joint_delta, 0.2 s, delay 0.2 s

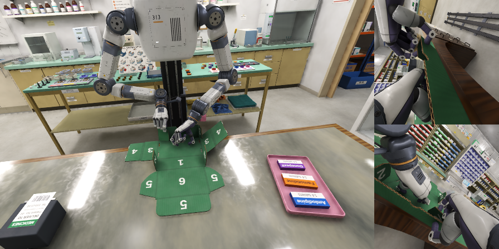R joints -4 31 -79 111 -61 -79 96, 275 -70 48, 40 -1 -91, 91 -4 40, 17, tips 16 25 106, 17 69 106, 7 44 67, -10 40 61, -21 40 55. L joints -9 22 -42 102 -156 32 116, 354 17 3, 54 -2 -84, -3 100 -4, 30, tips 14 -16 107, 16 -78 107, 6 -44 74, -10 -40 66, -22 -39 60. Torso joints 862. Base. Camera 1041 -15 569, -84 7 -53, 12 99 -5

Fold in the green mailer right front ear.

R497486497490495497497501t500502500i500498500m500501496r500501496l500501497 L508506488473526474491504t514505500i500500500m500500500r500500499l500500500 T499 B500500500
